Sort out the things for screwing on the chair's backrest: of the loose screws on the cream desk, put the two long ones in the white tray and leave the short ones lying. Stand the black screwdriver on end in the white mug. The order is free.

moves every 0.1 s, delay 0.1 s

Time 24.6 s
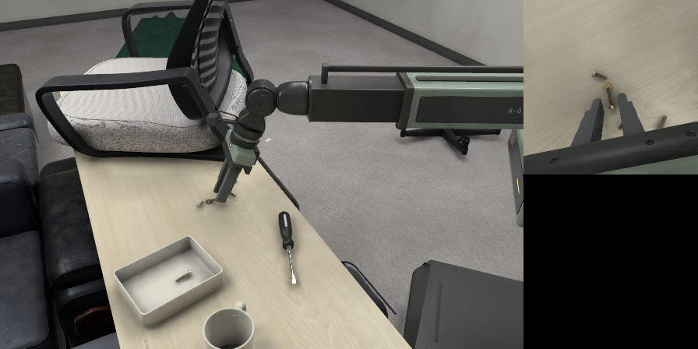C536 R475675468466594492478500598024e523612472

R500504500501500495500
R500503500501500496500
hold
hold
hold
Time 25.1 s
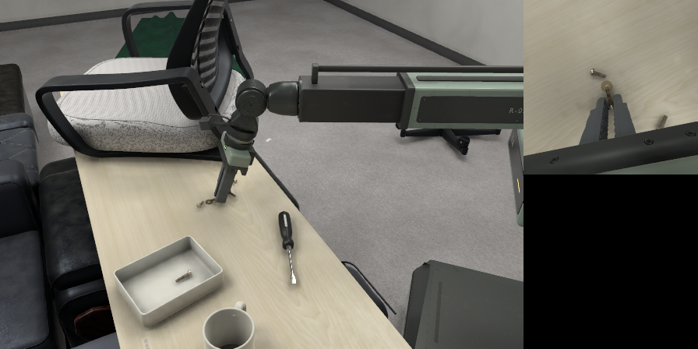C536 R475676468470595493478500598011e519612471

R500499499
R500492499e499492499
R500483500e500483500
R500475500e502479501
R500471500e504477501
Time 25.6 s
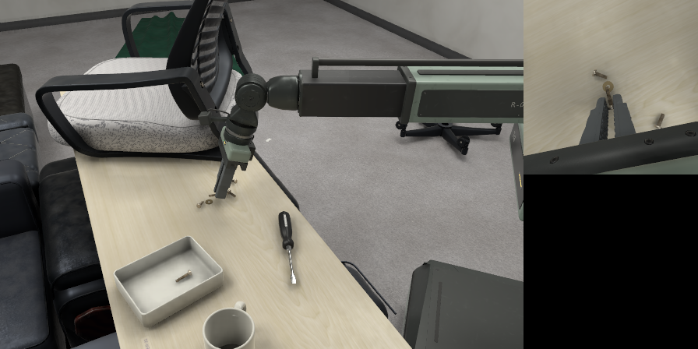C536 R475669468470595493478500598011e520606471

R500471500e503477501
R500472500e501478500
R500477500e497478499
R500485500e496484499
hold
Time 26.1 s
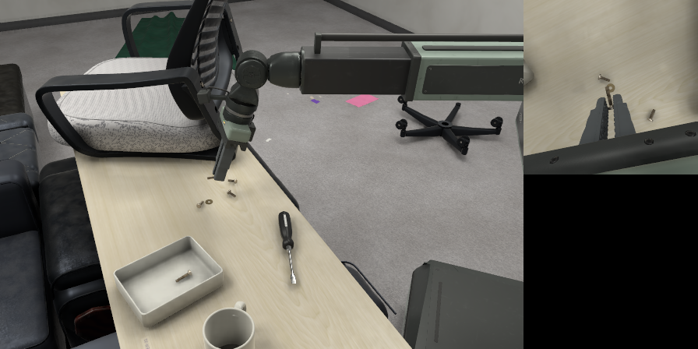C536 R475658468470595493478500598011e520594471

hold
hold
hold
hold
R494499489
R486498477500499501500
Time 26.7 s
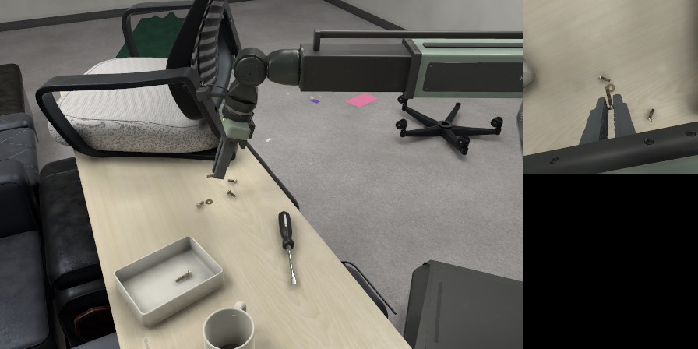C536 R474658466470595493478500598011e519594470

R480498464500498502500
R477498456499498503500
R477498451499498503500
R479498450499498502500
R481498449499498502500
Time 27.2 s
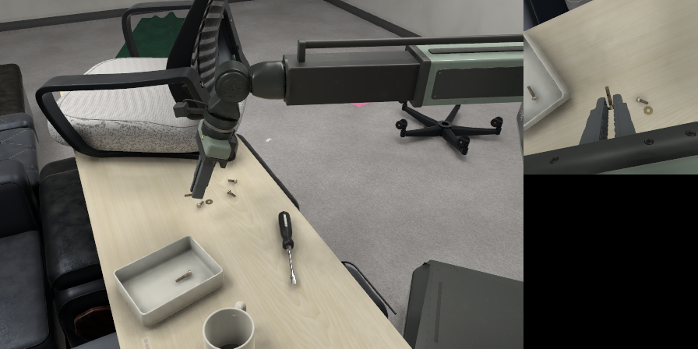C536 R462657443467594492475499597011e509594451

R483498449499498502500
R485498449499498502500
R487498447499498502500
R488498447499498502500
R490499449499498501500
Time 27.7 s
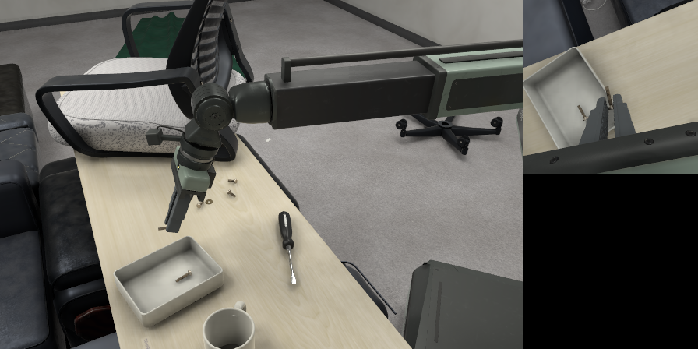C536 R454657415464593490471499596011e502594427

R492499454499498501500
R494499462
R497499471499499501500
R498499481
R499499491
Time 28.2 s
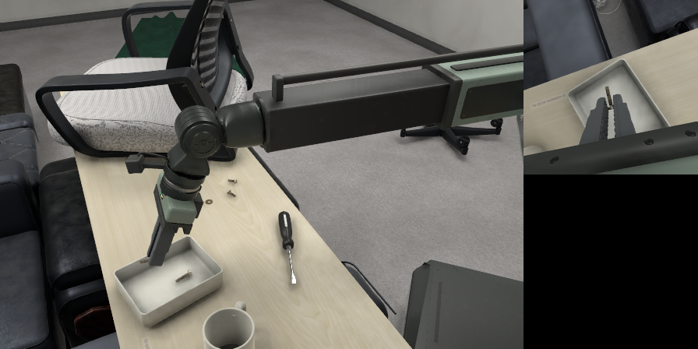C536 R451656397464592488469500595011e499594411

hold
R500500500500499500500
hold
hold
hold
R500505500e501505500
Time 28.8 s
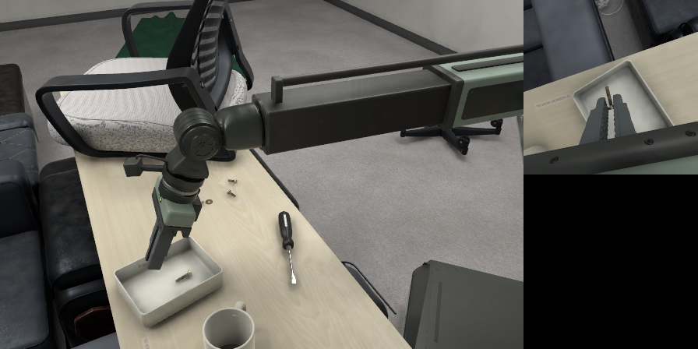C536 R451656396464592488468500595011e499594411

R500513500e501513500
R500521500e499520500
R500526500e498522499
R500529500e496523499
R500528500e497522499
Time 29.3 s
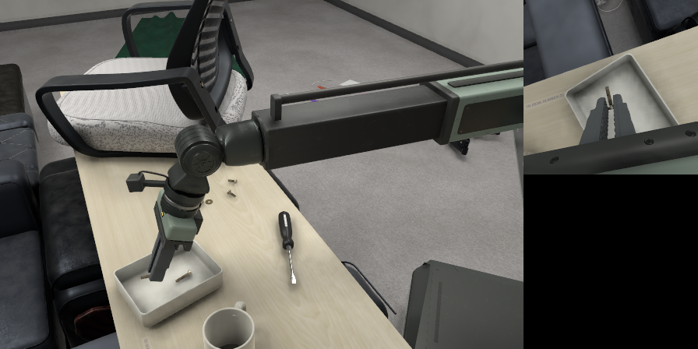C536 R451667396465593488469500595011e498604411

R500525500e500522500
R500520500e504522501
Re504513501
hold
R500499500
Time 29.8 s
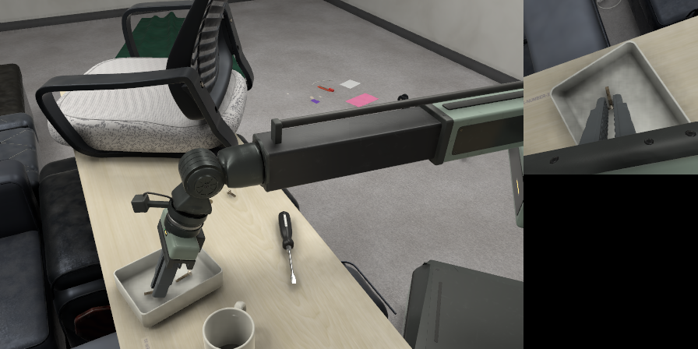C536 R451674396464592488469500595011e499612411

hold
hold
R500500500500500500513
hold
hold
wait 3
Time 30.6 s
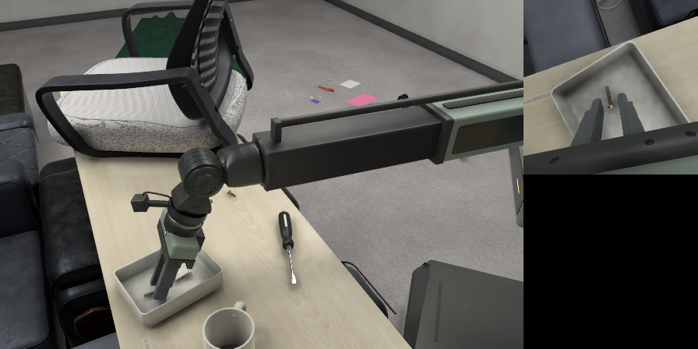C536 R451674396464592488469500595024e499612411

hold
hold
hold
hold
R500497500
R500489500e501490500
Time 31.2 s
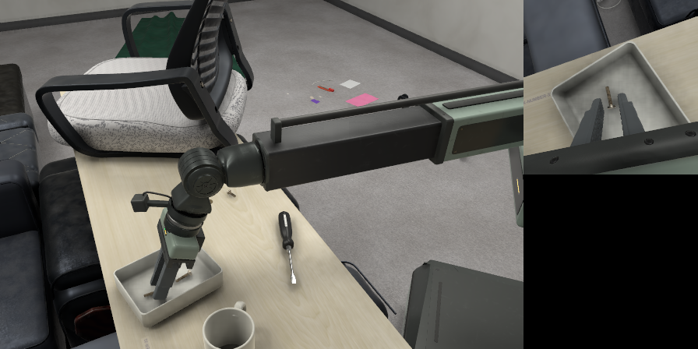C536 R451674396464592488469500595024e499612411

R501480500e501482500
R501475500e502477501
R500476500e501477501
R500480500e499480500
R500487500e500487500
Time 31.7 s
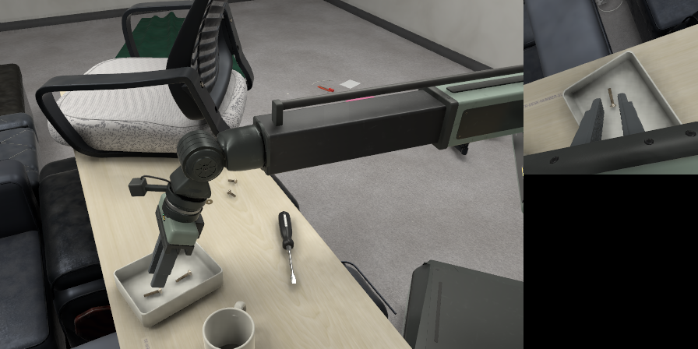C536 R451663396464592488469500595024e499601411

hold
hold
hold
hold
R507500501500495500500
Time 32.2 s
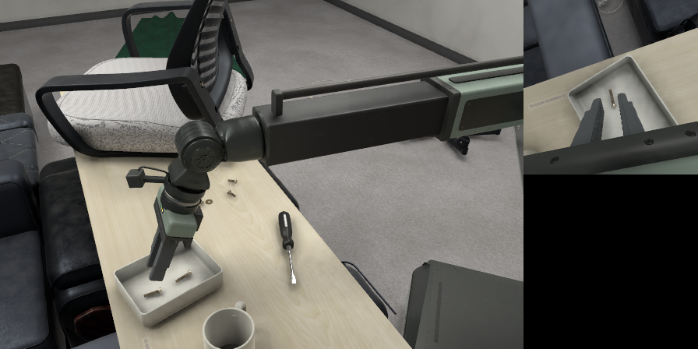C536 R451662396464592488468500595024e499600411

R516500502500489500503
R525500504500483499500
R532501505501479499500
R536501506501477499500
R538501506501476499504
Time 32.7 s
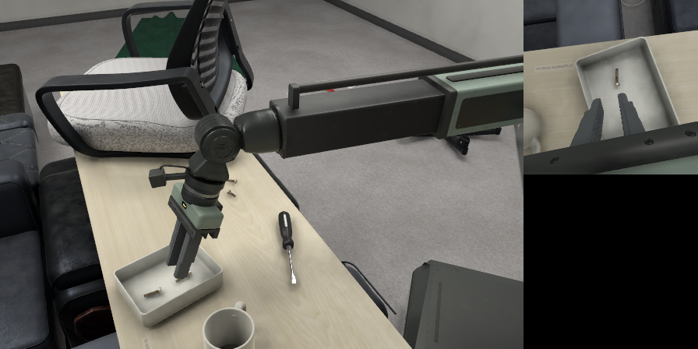C536 R465662398470593478440499580027e509600419

R538501507501477499500
R538501508501477499500
R540501510501477498500
R541501511501477498500
R541501513501477499500
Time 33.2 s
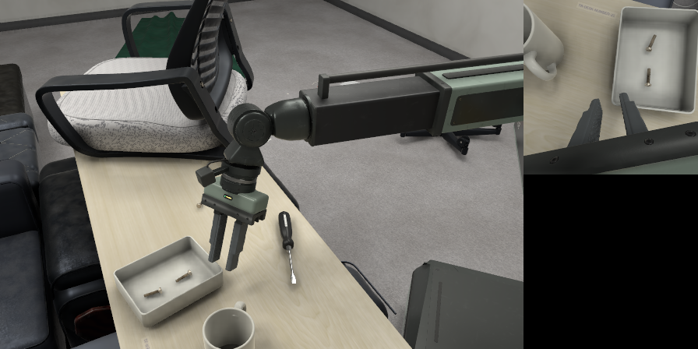C536 R486663402483594470412500548029e522600429

R541501514501477499500
R541502516502477499500
R541502517502476499500
R537501516502479499500
R532501514501483500500
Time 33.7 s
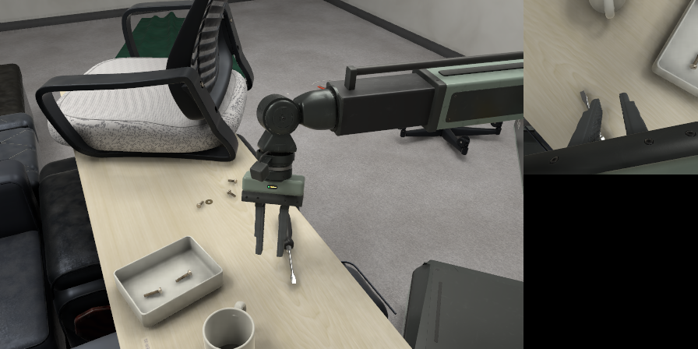C536 R507663411497595468400500508029e534600437

R523501511501488500500
R514501508501492499500
R506501504501496499500
hold
hold
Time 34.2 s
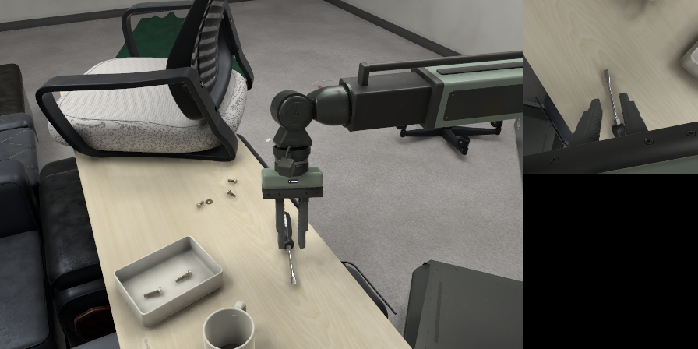C536 R515664414502595469400500495029e538600440

hold
R500502500
R500509500e500509500
R500517500e500517500
R500523500e500521499
R500524500e500522499
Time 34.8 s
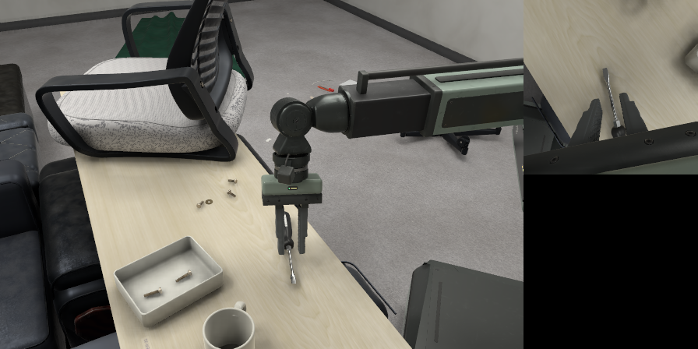C536 R515670414502595469400500495029e538606439

R500520500e500521500
R500512500e500513501
hold
hold
hold
hold
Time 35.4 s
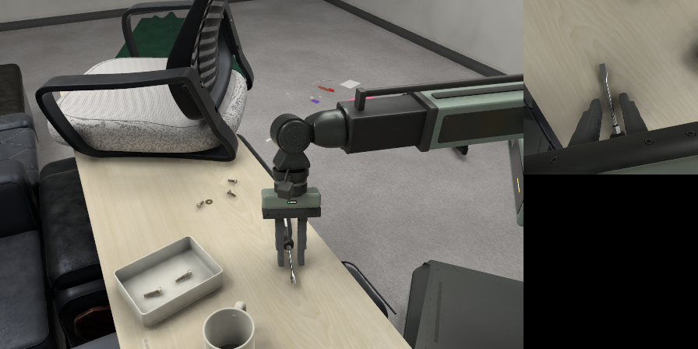C536 R515675414502595469400500495029e538612440

R500500500500499500471
hold
R500500500500500500500
hold
hold
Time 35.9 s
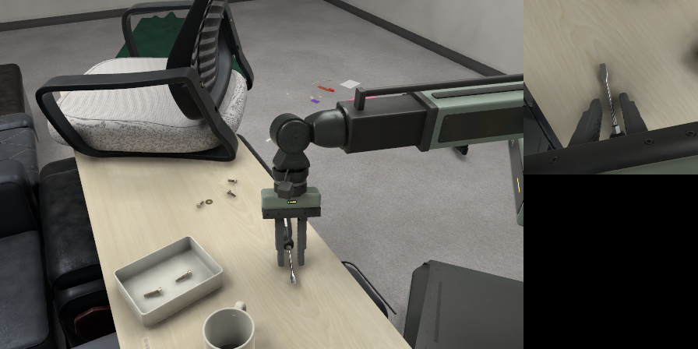C536 R515675414502595469400500494005e538612440

hold
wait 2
R500498500
R500491500e501492500
R500484500e501484500
R500481500e501481500
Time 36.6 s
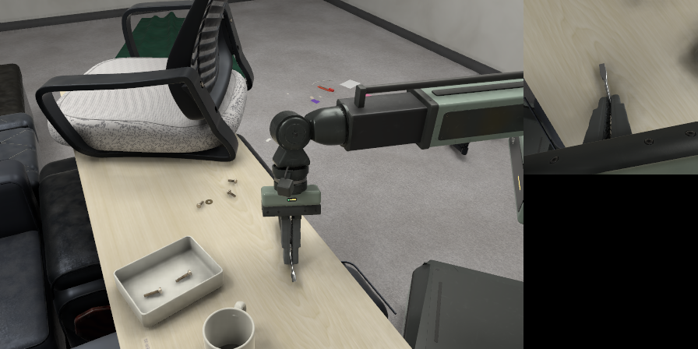C536 R514671414502595469400500494005e538608440

R500485500e501485500
R500492500e501492500
hold
hold
R498497488496500501500
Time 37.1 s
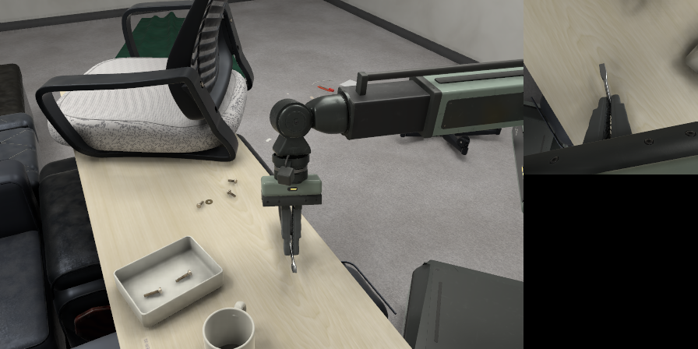C536 R514668414502595469400500494005e538604440

R495491475490500503500
R491485462484500504500
R488478454480500504500
R487473452479501504500
R487469454478502505500
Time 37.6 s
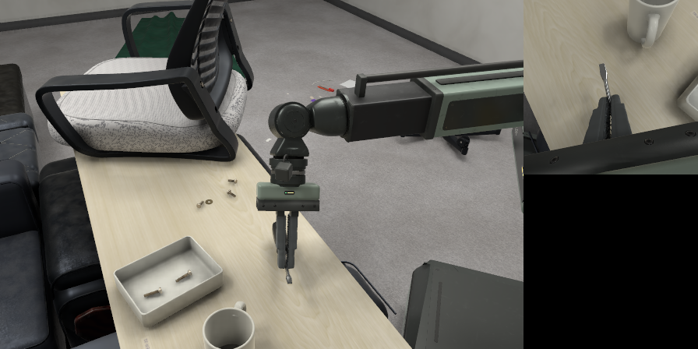C536 R509659394496582443400493496005e536604437

R487466457478503505500
R487463459478503504500
R486460462478503504500
R486457464478504503500
R485454467477506502500
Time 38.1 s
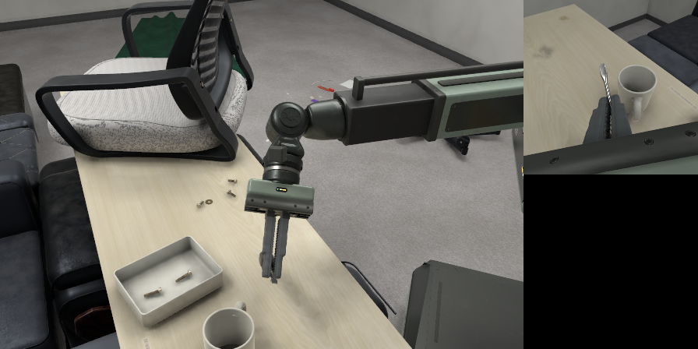C536 R502640372487554417401485505005e535604434

R483452470477506502500
R482450475477507502500
R482450478477507501500
R481449481477507500500
R480450483477508499500
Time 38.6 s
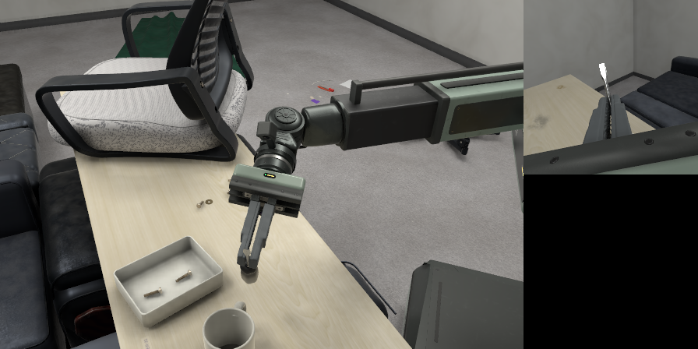C536 R492613358475513404403490524005e533604429

R481455486480507498500
R484463488483506498500
R488473489488504498500
R494483491492502499500
R497491495
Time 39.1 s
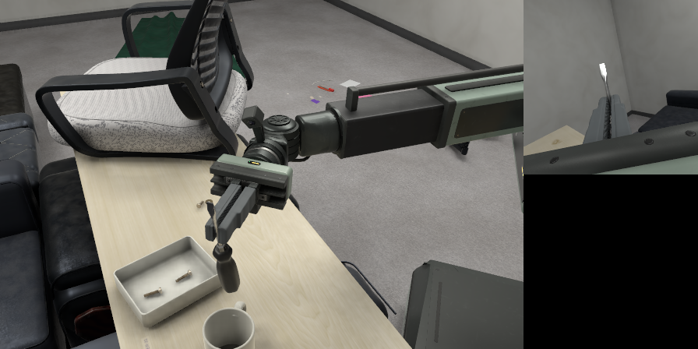C536 R485599352468493406405499532005e531604423

hold
R500499500
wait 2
R500503500e501504500
R500509500e501510500
R500515500e501516500
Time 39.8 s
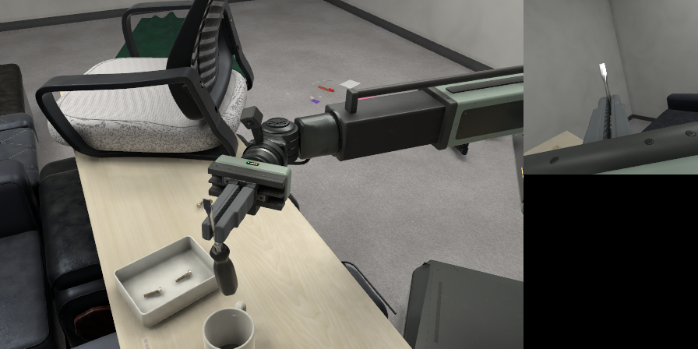C536 R485600352468492406405500533005e531606422

R500521500e501519500
R500526500e501522500
R500528500499500500500e501523500
R500526500e501522500
R500524500e501522500
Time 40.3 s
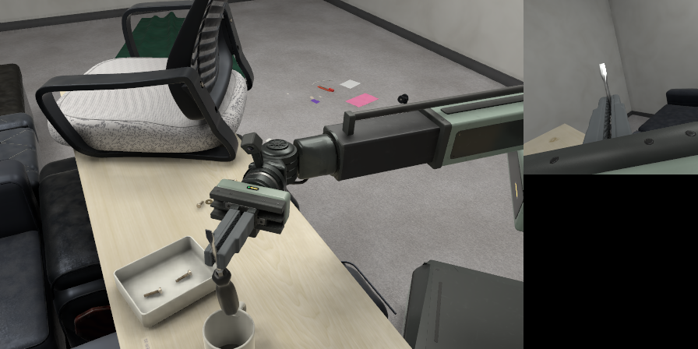C536 R485613352468493406405500533005e531618422

R500525500e501522500
R500524500e501522500
R500524500e501522500
R500524500e501522500
R500525500e501522500
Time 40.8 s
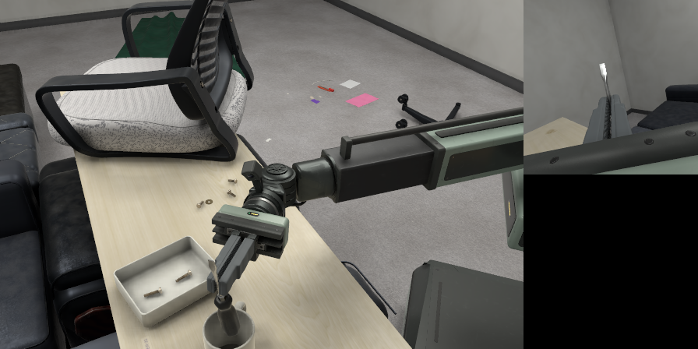C536 R485625352468493406405500533005e531630422

R500525500e501522500
R500524501e501522500
R500522501e501522500
R500517500e501522500
R501510500e501514499
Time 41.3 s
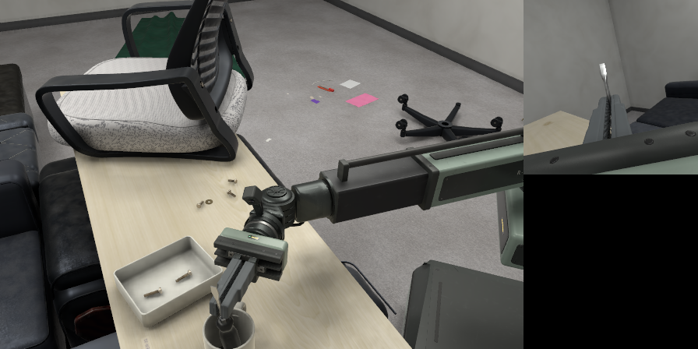C536 R485637352468491406405500533005e531642422

R501504500
hold
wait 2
R500500500500500500535
hold
hold
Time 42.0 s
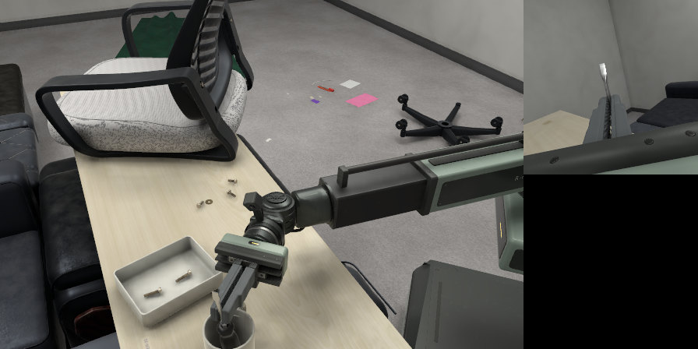C536 R485638352468491406405500533005e531643422

hold
hold
hold
R500500501500500500505
R502500507
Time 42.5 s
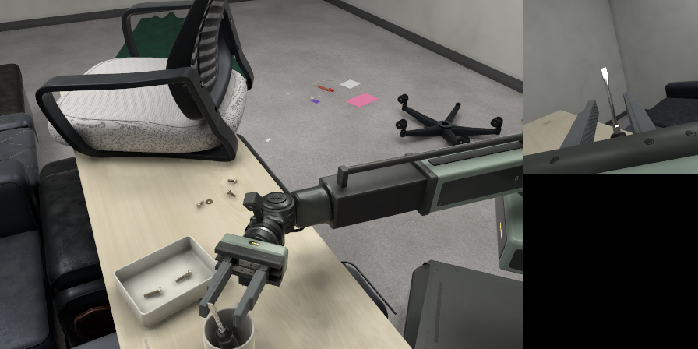C536 R485638352468491406405500533045e531644422

R506500516500500500506
R509499526
R512499533500500500506
R512500536
R513500536500500500507
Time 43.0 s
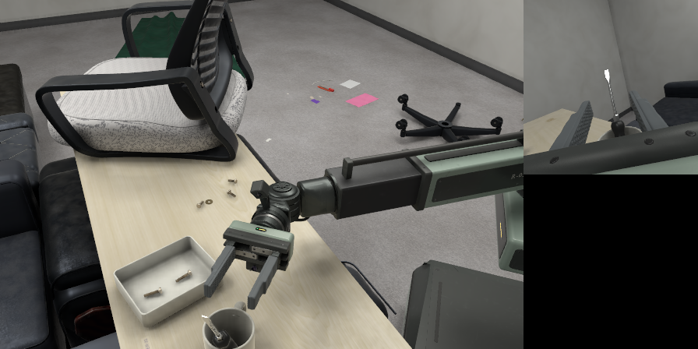C536 R490638364467491406406500533057e536644435

R511500534
R510500530500500500506
R507500520
R505499513
R502500506
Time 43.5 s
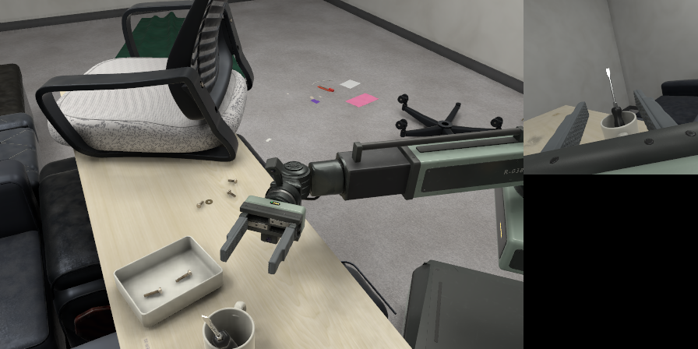C536 R495638379467491406406500533070e542644446

hold
hold
hold
hold
hold
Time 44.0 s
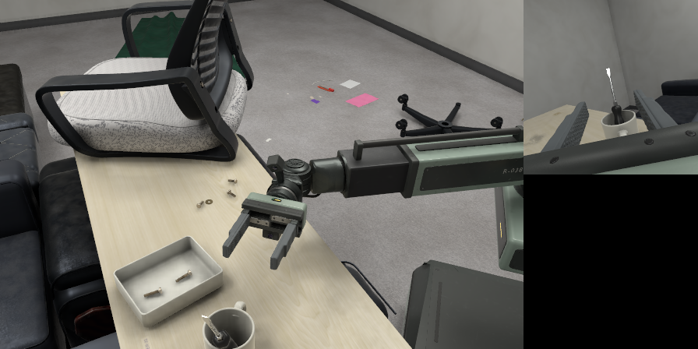C536 R495638380467491406406500533070e542644447

hold
hold
hold
hold
hold
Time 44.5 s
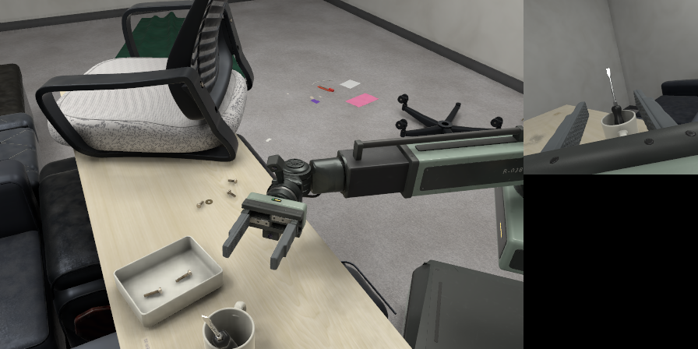C536 R495638380467491406406500533070e542644447

done
